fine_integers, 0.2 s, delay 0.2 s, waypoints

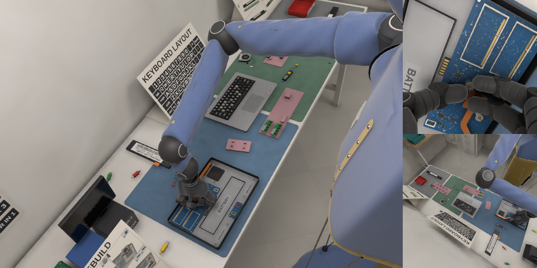R 625 23 23, 3 -4 -100, 98 18 3, 2, tips 0 -15 159, 15 12 160, -15 7 159. Base. Camera 207 581 1239, 33 -55 -77, -92 -35 -14
62478,2309,2269,19833,23662,-163,194,0,-1455,15902,1517,1234,16038,-1517,744,15860,0,0,0

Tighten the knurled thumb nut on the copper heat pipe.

62532,2242,2232,19641,23849,-148,760,0,-1811,15910,1517,1548,16045,-1517,1098,15861,1,6,0
